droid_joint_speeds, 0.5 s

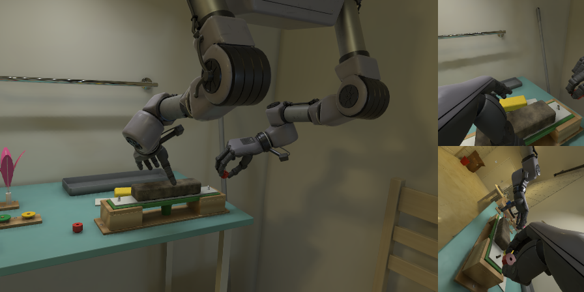R joints -34 -6 115 59 -67 -111, 233 -67 124, 39 32 -87, 6 93 37, 18, tips 15 30 124, 22 64 125, 5 63 125, -12 43 56, -28 40 50. L joints -44 -3 122 47 -38 -26, 235 134 147, 14 -51 -85, -98 6 -20, 96, tips 15 12 123, 26 -105 124, 5 -106 126, -16 -106 122, -40 -102 103. Torso joints 631. Base. Camera -668 541 431, 83 -53 -20, -53 -85 7

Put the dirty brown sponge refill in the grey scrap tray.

[0.01, 0.02, 0.00, 0.01, 0.00, 0.01, 0.97, 0.000, 0.000, 0.000, 0.000, 0.000, 0.000, 0.000, 0.000, 0.000, 0.000, 0.000, 0.000, 0.000, 0.000, 0.000, 0.01, -0.02, 0.00, -0.01, -0.01, -0.01, 0.01, 0.000, 0.000, 0.000, 0.000, 0.000, 0.000, 0.000, 0.000, 0.000, 0.000, 0.000, 0.000, 0.000, 0.000, 0.000, 0.000, 0.043, -0.031, -0.002]
